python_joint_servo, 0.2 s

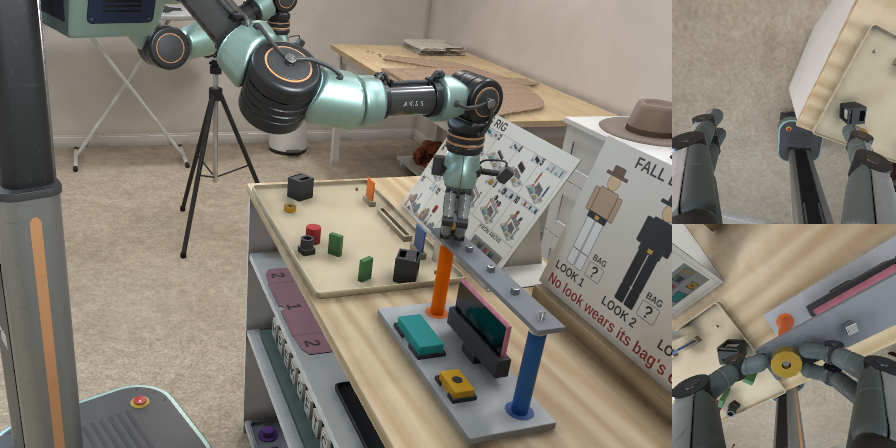R joints 5 57 79 57 -89 127, 428 -583 170, 0 0 -100, -72 -69 0, 30, tips 0 -24 129, 12 22 130, -12 24 130. L joints 32 -8 83 -7 -115 91, 567 183 218, 0 0 -100, 0 -100 0, 126, tips 0 75 145, 12 -74 147, -12 -74 147. Torso joints 846. Base. Camera -392 -1278 643, 58 71 -41, 79 -60 8
right.servo_j([0.095, 0.998, 1.381, 0.991, -1.556, 2.215])
right.gripper.move(0.030)
right.move_thumb(0.000, -0.024, 0.129)
right.move_index(0.012, 0.022, 0.130)
right.move_middle(-0.012, 0.024, 0.130)
left.servo_j([0.567, -0.137, 1.452, -0.126, -2.013, 1.590])
left.gripper.move(0.126)
left.move_thumb(0.000, 0.075, 0.145)
left.move_index(0.012, -0.074, 0.147)
left.move_middle(-0.012, -0.074, 0.147)
torso.move(0.846)
base.move(0.000, 0.000, 0.000)

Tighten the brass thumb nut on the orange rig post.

right.servo_j([0.079, 1.007, 1.395, 1.000, -1.544, 1.736])
right.gripper.move(0.031)
right.move_index(0.012, 0.022, 0.129)
right.move_middle(-0.012, 0.024, 0.131)
left.servo_j([0.566, -0.137, 1.453, -0.126, -2.013, 1.590])
